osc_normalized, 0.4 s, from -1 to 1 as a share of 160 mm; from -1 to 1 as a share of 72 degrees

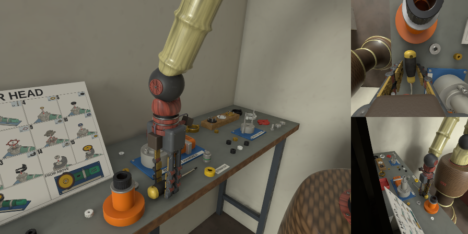R 487 -6 25, 0 0 -100, 98 -18 0, 40. Camera 212 401 411, 49 -80 -36, -85 -53 3

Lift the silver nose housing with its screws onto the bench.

[0.017, -0.015, 0.308, 0.000, 0.000, 0.000, 0.32]
